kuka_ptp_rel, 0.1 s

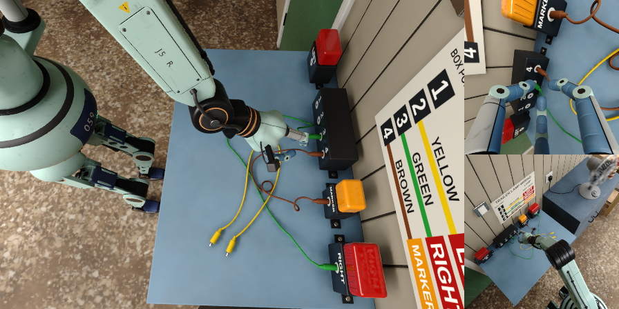R joints 14 38 108 -34 -25 -141, 633 -106 96, 75 4 -66, -64 25 -72, 26, tips 0 -21 147, 18 10 147, -18 11 147. Torso joints 285. Base. Camera 492 -363 628, -1 39 -92, 100 4 0

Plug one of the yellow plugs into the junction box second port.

PTP_REL {A1 -1.15, A2 -1.61, A3 -0.02, A4 1.67, A5 5.56, A6 3.41}
GRIP(26.1)
